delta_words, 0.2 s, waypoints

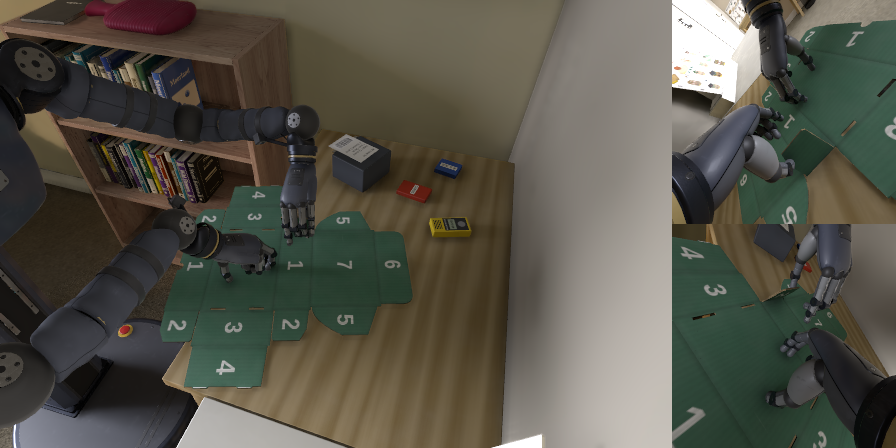R -196 708 561, 0 100 2, 89 -1 45, 68, tips 15 5 124, 24 88 125, 7 88 125, -10 40 66, -21 39 60. L -86 667 663, 15 99 -7, 25 3 97, 56, tips 9 -19 123, 21 -106 124, 4 -75 122, -13 -81 122, -27 -89 109. Base. Camera 1505, -1 71 70, 100 1 0

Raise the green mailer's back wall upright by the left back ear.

R left 3 down 12 near 2 tipleft 1 open 1t502498501i500500500m500498501l500500500 L right 1 down 1 tipaway 0 open 1t500500500i500499500m500500500r500500500l500499499 B500500500
